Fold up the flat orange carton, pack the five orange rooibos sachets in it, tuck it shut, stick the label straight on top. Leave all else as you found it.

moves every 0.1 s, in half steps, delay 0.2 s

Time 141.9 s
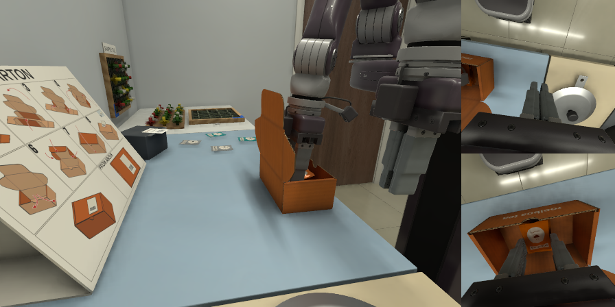C519 R530557371487599498515500401044e567444403 L552538320493600499515500401006e577416333

hold
hold
R501498502
R501498502500500500534 L494500523503500501500
L482504559509500503500
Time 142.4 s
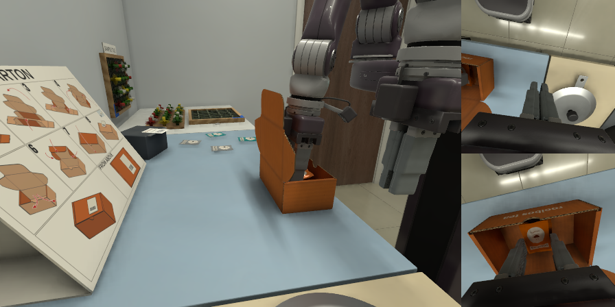C519 R530557371487599498515500401044e566444403 L552538320493600499515500401006e577415333

R502474503 L474508586512502504500
R505434507497500499500 L470508594515502504500
R503420525492500498500 L470508594515500504500e480512538
R495434549485498496500 L471510591516500506500e477516538
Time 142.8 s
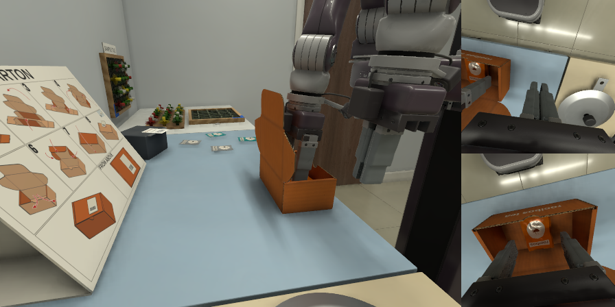C519 R530551372487599497515499401078e568439405 L547541335492599506515508401006e574417340

R485462576475498493500 L477518572513502505500
R475482598469498490500 L484526547509502503500
R470492611464498491500 L491522526
R471496613463496492500
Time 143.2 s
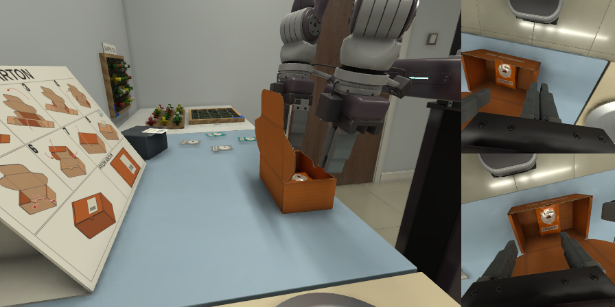C519 R528541387492598480516482403078e566428421 L542545350489598515514516402006e569422347

R480498587472496495500e498526584 L501500502501500502500e499502498
R491498540487498499500 Le499502498
R498498508497500499500 L502498499
hold
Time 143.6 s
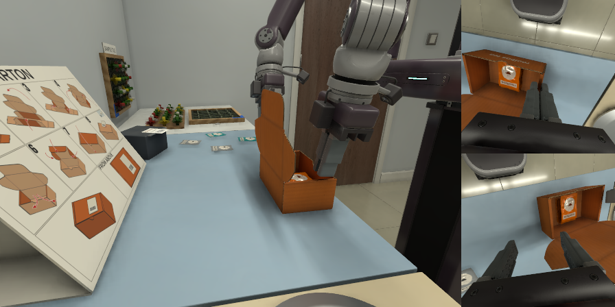C519 R523541405496592461516462409078e565432439 L542547352489598515514517402006e568423347

hold
R503500501
hold
R506500501 L502498503
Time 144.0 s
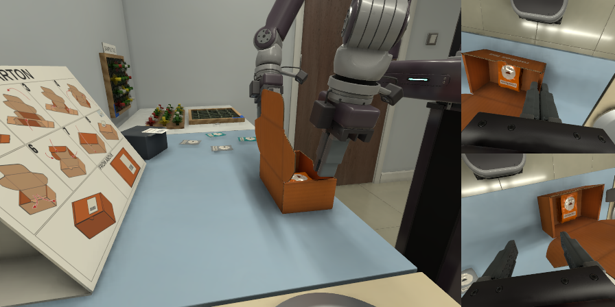C519 R523541405497592461516462409078e565432439 L542546351489598516514517402006e568423347

R504500499
hold
hold
hold
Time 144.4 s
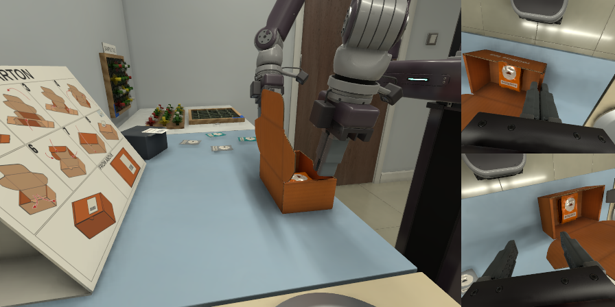C519 R523541404497592461516462409078e565432439 L542546352489598516514517402006e569423347

R501498502500500500460 L501498502500500500494
R501498502500500500460
R503500501500500500460
R503500501500500500462
hold
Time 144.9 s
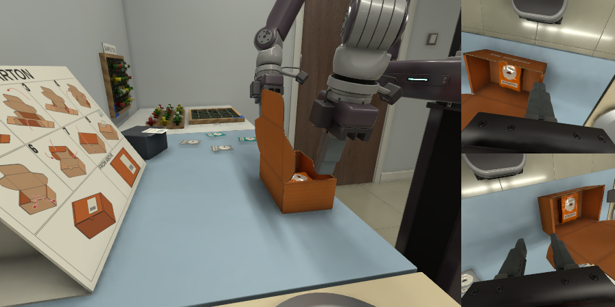C519 R523541405497592461516462409024e565432439 L542546352489598516514517402000e568423347

hold
hold
hold
R484496509494500502500 L502504499
R454492522483500500500 L504514495
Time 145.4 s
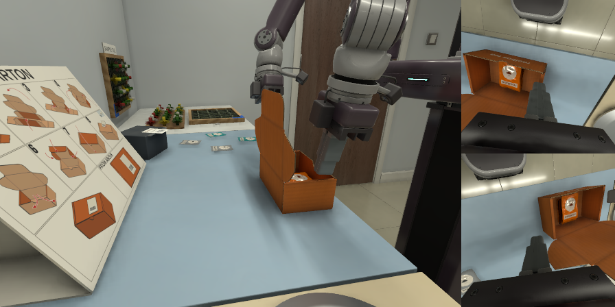C519 R523541405497592461516462409000e565432439 L542546352489598516514517402000e568423347

R435496516477500499500 L504518495
R431502495476500500500 L503514498
R449508465477498499500 L502512499
R479512439482498498500 L502512499
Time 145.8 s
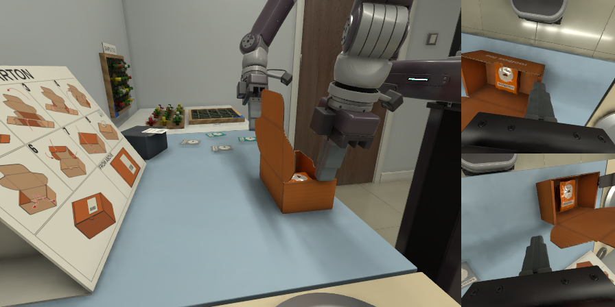C519 R513541407498587450515451414000e560437443 L542549351489598516514517402000e568426346

R515510441489502505500 L502514499
R549506469499506513500
R568504489505506518500 L500514500500500500500
R572502489511506519500
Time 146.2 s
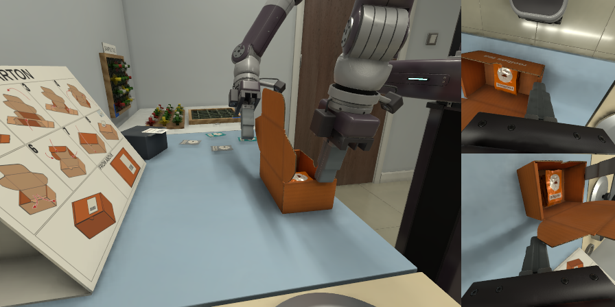C519 R513544397494581442516443420000e559443440 L542550351489598516514517403000e567426346

R564500473514508520500
R551498455514508524500e572486474
R532500444512508524500e560500471 Le496512501
R509502443508506521500 L501514502
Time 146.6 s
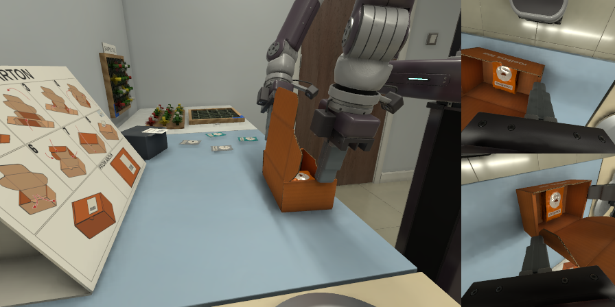C519 R526544391477584450521454414000e575439436 L542550351489598516514518403000e567426346

R485502447504504517500e516520474
R471502462499504513500
R473500475
R486498490
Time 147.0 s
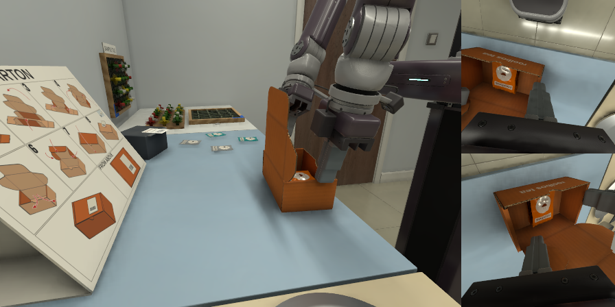C519 R524545381464582455522461411000e580443431 L542550351489598516514518403000e567426346

hold
hold
hold
hold
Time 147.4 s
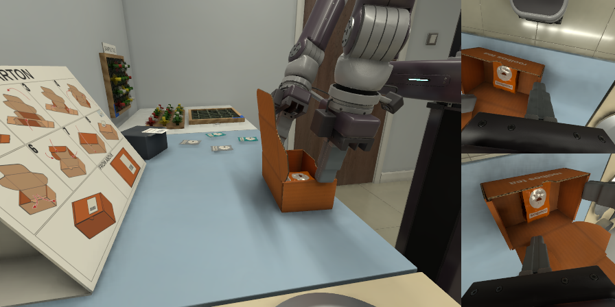C519 R523545380464581454523460411000e579444431 L542550351489598516514518403000e567426346

R516500501504498492500
R545500505511496478500
R562500516518494466500
R558500528524496464500
R547500533526496470500
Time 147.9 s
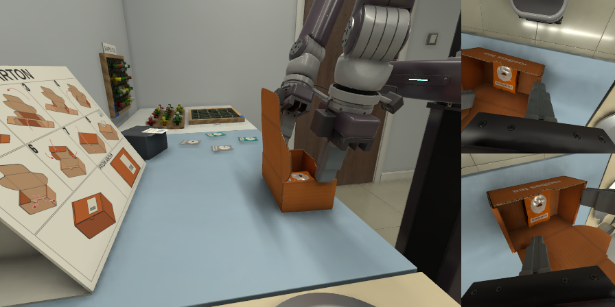C519 R529544381473587458520463409000e574434426 L542550351489598516514518403000e567426346

R529502521517498483500
R511502509
hold
hold
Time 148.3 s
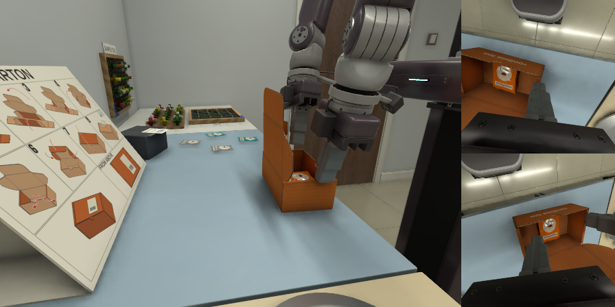C519 R537544385489595470516472405000e567426420 L542550351489598516514518403000e567426346

hold
hold
hold
R499500498
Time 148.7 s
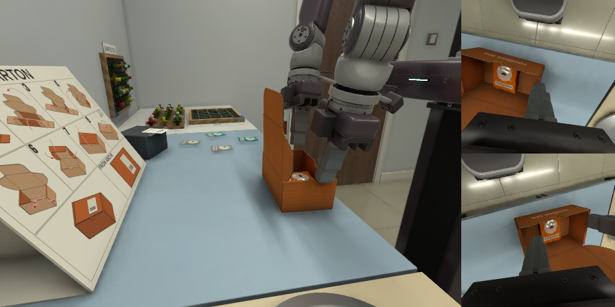C519 R537544386489595470516472405000e567426420 L542550351489598516514518403000e567426346

hold
hold
R499500506502500499500
R498506528508504497500
R497514548514508495500 L500510500500502500500
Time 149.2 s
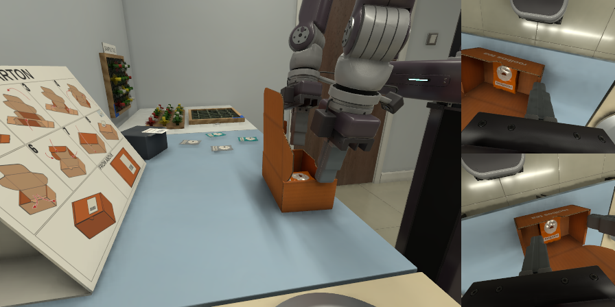C519 R537544386490595471516472405000e566426419 L542550351489598516514518403000e567426346

R497522538515506494500 L499492496503504501500
R498526518512502496500 L495472489508508502500
R502520506506500498500 L478458464517506503500
R504512502 L463462440525504505500
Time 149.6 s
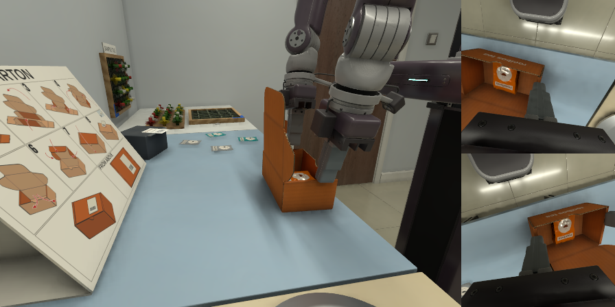C519 R536548393492598479512480403000e561427418 L542548350489598519512520403000e568425344

R503510501 L455472429528502505500
R501514502 L449480430528500505500
L445488448525500505500
L441498471523502506500
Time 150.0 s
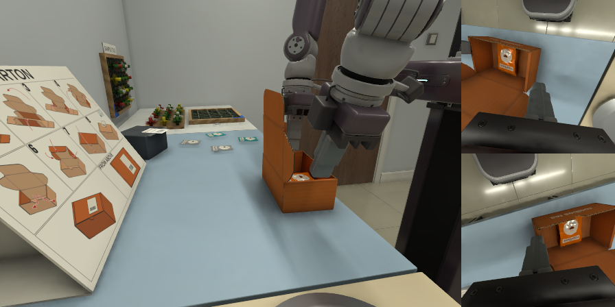C519 R536550393492598481512481402000e560428418 L533541337487592536508537408000e569427329

L442504497519500504500
L451508517517500503500
R501514502503500501500 L466510543515500504500
L485512559512500504500
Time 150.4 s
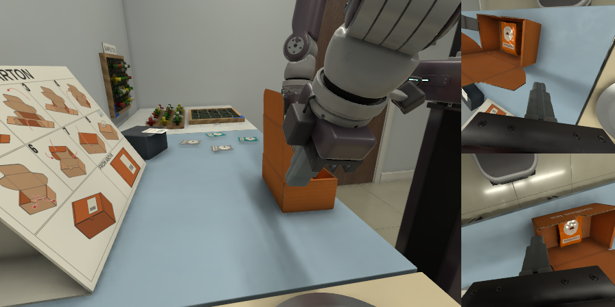C519 R536550393493598480512481402000e560428418 L521541333485585551507552415000e565438324

L521508551504498509500
L553504534494494516500
L568500531485492517500
L562498537481492515500
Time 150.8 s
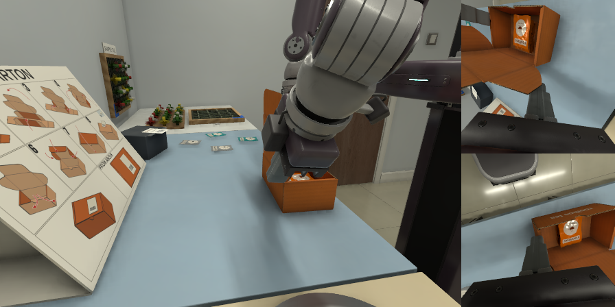C519 R536550393493598481512482402000e560428417 L521544342480581556504557418000e565436327

L546498553481492518500
L529498563480492521500
L506500561484494519500
R501512494 L487506562490498514500
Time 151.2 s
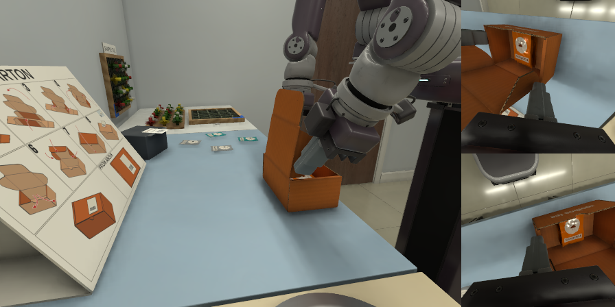C519 R536550394493598481512482402000e560428418 L532543350465584542503546411000e571428336

L466504543495498513500
L462502522497498509500
L474500508499500506500
hold
